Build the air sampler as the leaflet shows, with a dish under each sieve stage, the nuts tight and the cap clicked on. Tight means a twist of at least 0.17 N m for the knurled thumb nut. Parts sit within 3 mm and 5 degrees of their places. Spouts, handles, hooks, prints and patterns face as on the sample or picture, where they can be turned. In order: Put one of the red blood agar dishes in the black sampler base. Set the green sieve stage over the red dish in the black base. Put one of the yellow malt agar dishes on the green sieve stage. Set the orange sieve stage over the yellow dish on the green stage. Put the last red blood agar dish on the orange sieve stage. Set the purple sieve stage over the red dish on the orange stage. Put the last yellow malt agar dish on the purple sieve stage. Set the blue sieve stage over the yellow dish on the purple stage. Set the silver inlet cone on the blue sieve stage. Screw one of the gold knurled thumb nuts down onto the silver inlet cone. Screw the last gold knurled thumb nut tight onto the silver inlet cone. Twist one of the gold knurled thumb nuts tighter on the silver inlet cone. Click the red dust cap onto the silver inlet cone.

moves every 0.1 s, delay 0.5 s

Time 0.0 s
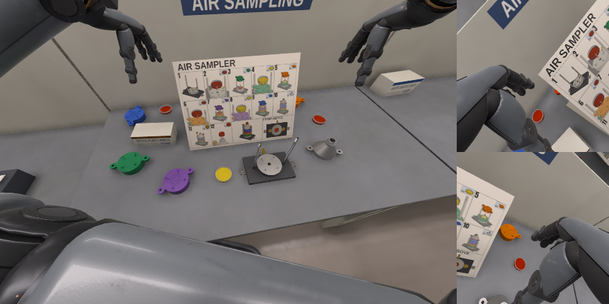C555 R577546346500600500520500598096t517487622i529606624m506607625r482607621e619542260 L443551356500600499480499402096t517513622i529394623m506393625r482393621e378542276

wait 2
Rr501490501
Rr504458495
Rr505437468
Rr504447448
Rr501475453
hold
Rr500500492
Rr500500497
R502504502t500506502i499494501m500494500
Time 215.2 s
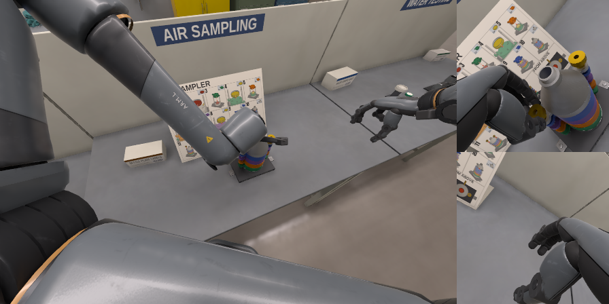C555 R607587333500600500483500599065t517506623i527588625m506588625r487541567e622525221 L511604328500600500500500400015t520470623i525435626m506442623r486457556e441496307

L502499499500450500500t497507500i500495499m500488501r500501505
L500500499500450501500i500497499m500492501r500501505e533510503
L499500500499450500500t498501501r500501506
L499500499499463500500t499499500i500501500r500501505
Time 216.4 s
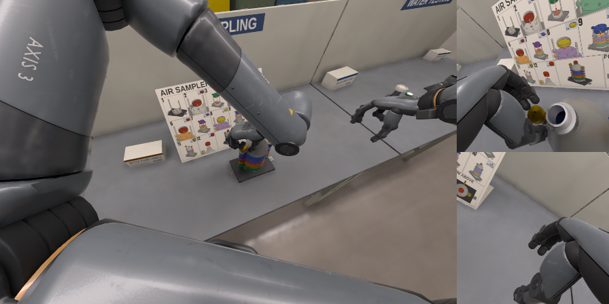C555 R607587333500600500483500599065t517506623i527588625m506588625r487541567e622525220 L512604328500600500591500458035t516479623i526428625m506427625r487460566e463502309

Lt500496500i499505500m500505500
Lt500496500i500501500m500505500
Lt500501500m500505500
Lt500499500i500503500m500501500
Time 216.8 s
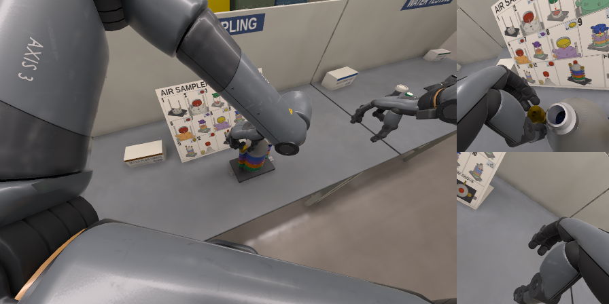C555 R607587333500600500483500599065t517506623i527588625m506588625r487541567e622525220 L511604328500600500590500457028t516476624i525432625m506431625r487460567e463502309

Lt502483495i499511497m500507497r500500499
Lt503472490i499516495m500512494r500500497
L500500500500508500500t503471489i499516494m500512494e499495497
L500500500500520500500i499517494m500512494r500500497
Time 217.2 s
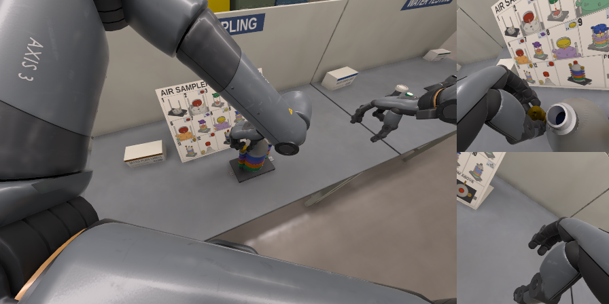C555 R607587333500600500483500599065t517506623i527588625m506588625r487541567e622525220 L511604328500600500590500457021t517473624i525434625m506437625r487460567e463502309

L500499500500528500500r500500497
L499499500500530500500t503469488i498519494m500513494r500500497
L500499501500531500500t502466485i498521492m500515493r500500497
L500499502501531500500t500463482i498523491m500515492r500500497e482492496
L501499502501531500500m500514493
L501499503500531500500r500499497
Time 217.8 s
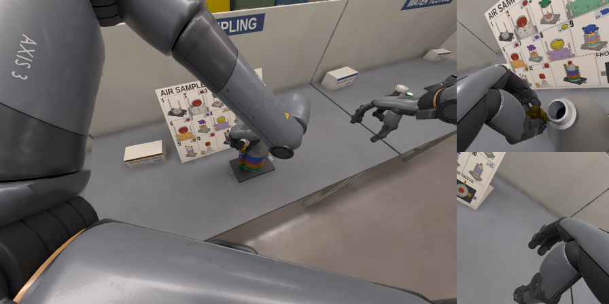C555 R607587333500600500483500599065t517506623i527588625m506588625r487541567e622525220 L511604328500600500584500445016t517470623i525436625m506439624r487459564e461500309

L502499503500526500500t496464483
L502499502500518500500e486497498
L502499502500513500500t494464482r500499499
L503499502500511500500
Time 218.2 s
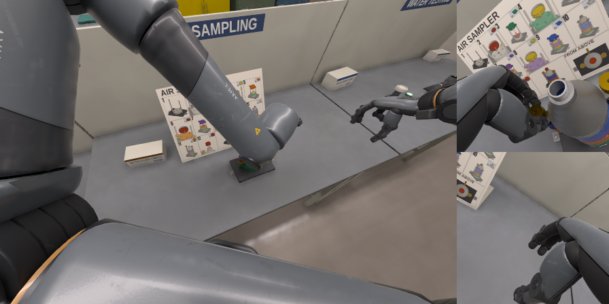C555 R607586333500600500483500599065t517506623i527588625m506588625r487541567e623525221 L511604328500600500551500414014t523469623i525435625m506441623r487459560e455497308

L503499502500511500500t492464482m500512493
L502499502500512500500
L503499502501509500500
L503499502t491464482i498524490r500499500
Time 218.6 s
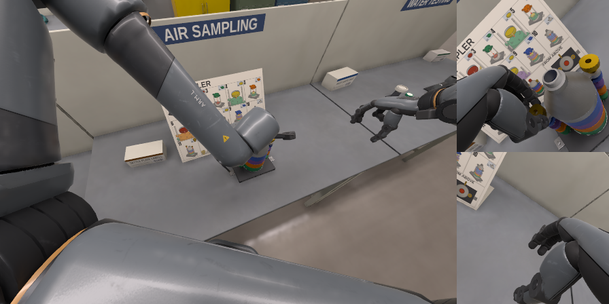C555 R607586333500600500483500599065t517506623i527588625m506588625r487541567e623525221 L511604328500600500517500402014t525469623i525435625m506442623r487458557e447496307

hold
L503499502500502499500
Lt491464482
hold
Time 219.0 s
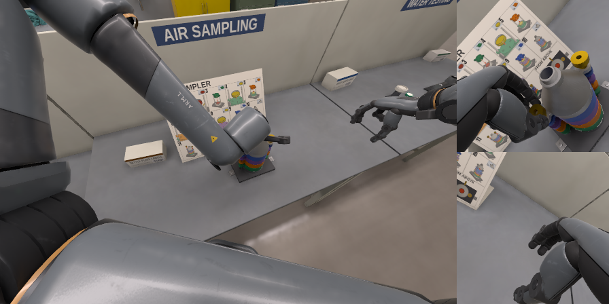C555 R607587333500600500483500599065t517506623i527588625m506588625r487541567e623525221 L511604328500600500502500400014t524469623i525435625m506442623r486458556e443496307

L501500500500500500500t491464482
hold
Lt495465483
Lt516473488i498524491m500514493
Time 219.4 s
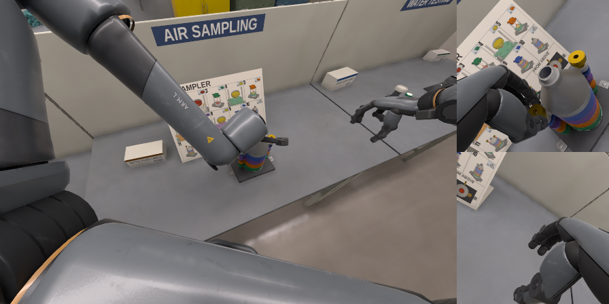C555 R607587333500600500483500599065t517506623i527588625m506588625r487541567e623525221 L511604328500600500499500400014t523469623i525435625m506441624r486457556e441497307

Lt517481492
Lm500516493
Li498520492
Lt513485492i498521492m500517492
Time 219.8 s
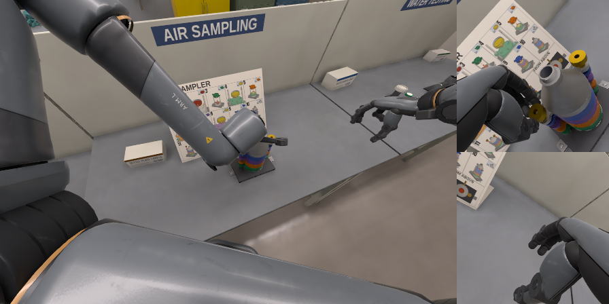C555 R607587333500600500483500599065t517506623i527588625m506588625r487541567e623525220 L510604328500600500500500400003t504459619i525436625m506444622r486457556e441497307

Lt511486491i498520492
L503501495t510492495i499516494m500511494r500501501
L504500495t510512503i500501498m500498499r500502506
L504500495499499500500t507528507i501489500m500485502r500501507
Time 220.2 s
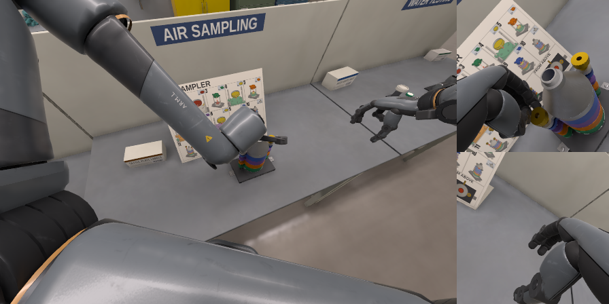C555 R607587333500600500483500599065t517506623i527588625m506588625r487541567e623525220 L511604328500600501499501400000t507448615i525441624m506442624r486457556e441497306

L504500495499497500500t507532507i501486500m500484502r500502509
L506500494500482499500t507535508i501486500r500501505
L507502492500463499500t509535508i501494500m500495500r500501503e537501503
R505501497 L509502491499453499500t510536508m500499499e544504503
L511502491499450499500t512539508m500501499e541509504
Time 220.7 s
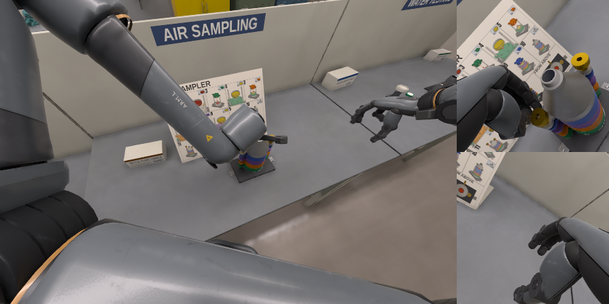C555 R607587333500600500483500599065t517506623i527588625m506588625r487541567e623525220 L511604329500600501499501400000t507449614i525441625m506442624r487458558e441497306

L513502491499450499500t514540508i500501500e537514505
R506501497 L515503491499451499500t515542508e533515505
L518503494500466499500t513543508e525511503
R508503500 L520504497500486499500t512546507m500501499
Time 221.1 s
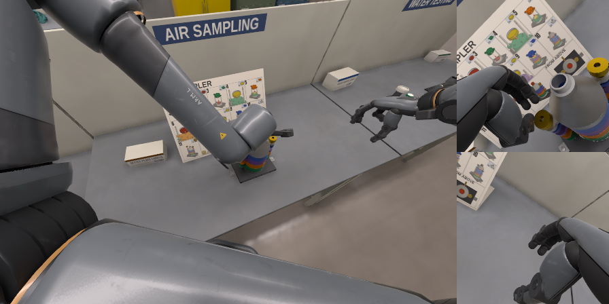C555 R607586332500600500483500599065t517506623i527588625m506588625r487541567e624525220 L511603330500600501527501404015t509458615i526427624m506426626r487460566e449496306

L520504500t512550506
Lt511555506
Lt511558505
Lt505534507i500503500m500503500
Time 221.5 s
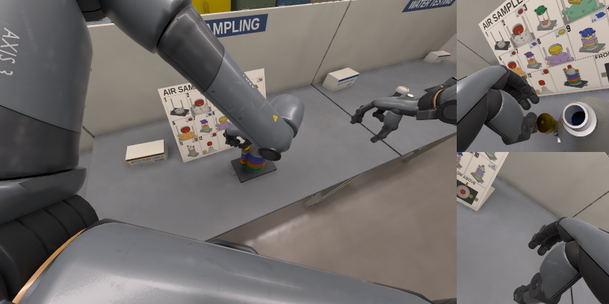C555 R608586332501600500483500599065t517506623i527588625m506588625r487541567e625525220 L509603329499600500584501446015t513458616i526428624m506427625r487460566e462500309

R509504502 Lt502520506i500504500m500504500
Lt502516505m500504500
Lt502517507i500504500m500504500
Lt503518508i500504500m500504500
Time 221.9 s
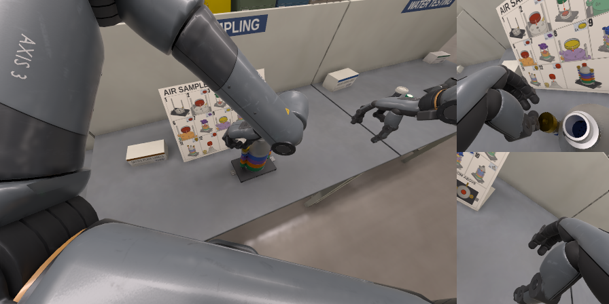C554 R608586332501600500483500599065t517506623i527588625m506588625r487541567e625525221 L509603328498600500590502457013t516457617i526428624m506428624r487460566e464501309

R503502502 Lt504518509i500504500m500504500
Lt504517509i500504500m500504500
R504503503 L511503503t504517509i500504500m500504500
R504503503 Lt504516508i500504500m500505500
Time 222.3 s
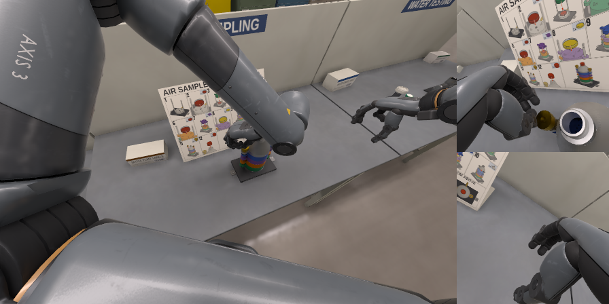C554 R608586332500600500483500599065t517506623i527588625m506588625r487541567e624525221 L510603328499600500590501457003t514451615i526431624m506431624r487460566e464501309

Lt504515508i500504500m500505500
Lt504515508i500504500m500506499
Lt504514508i500501500m500507499
Lt504513507i500499500m500508499
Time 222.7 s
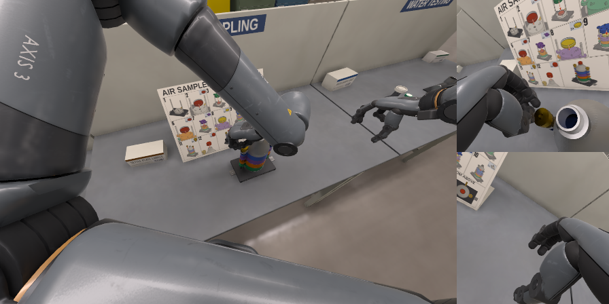C554 R607586333500600500483500599065t517506623i527588625m506588625r487541567e624525221 L511603328499600500590501457000t513447615i525436624m506436624r487460566e464501310

hold
Lm500510498
Lm500511497
Lt504507503i499506498m500511495
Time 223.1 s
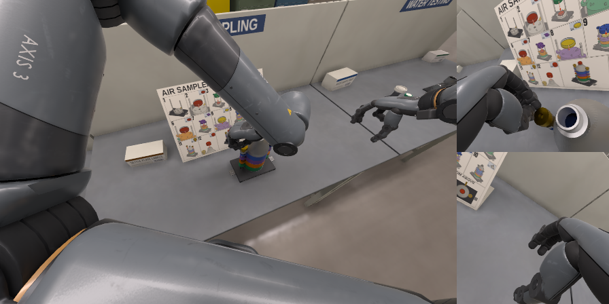C554 R607586333500600500483500599065t517506623i527588625m506588625r487541567e624525221 L510603328499600500590501457000t513445616i525439625m506437626r487460566e464501310

Lt506493496i499514495m500518490r500500497
L509505503500503499500t508481488i498520492m500524486
L509504504500515499500t509480488i498520492m500525486r500500497
L509504503500526499500t509480488r500500497
L508504503500530499500r500500497
L508504503499531499500r500500497
L508503500499531499500r500500497e485493497
